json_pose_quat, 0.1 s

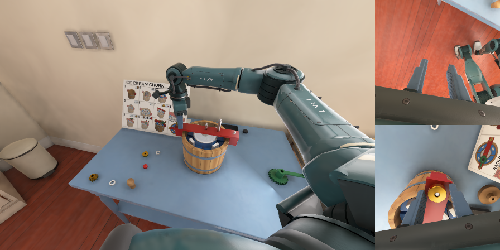R 546 -182 203, -1 0 -100, 97 -22 -1, 40. L 387 331 331, 0 0 -100, -44 -90 0, 34. Base. Head -23 39. Camera 108 -34 562, 72 -30 -63, -39 -92 0
{"right": {"position": [0.546, -0.182, 0.203], "rotation": [0.001, -0.782, -0.623, 0.003], "gripper": 0.040}, "left": {"position": [0.387, 0.331, 0.331], "rotation": [0.001, -0.974, 0.225, 0.001], "gripper": 0.034}, "base": [0.000, 0.000, 0.000], "head": [-0.401, 0.680]}

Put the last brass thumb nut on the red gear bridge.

{"right": {"position": [0.548, -0.182, 0.217], "rotation": [0.003, -0.785, -0.620, -0.001]}, "head": [-0.400, 0.680]}
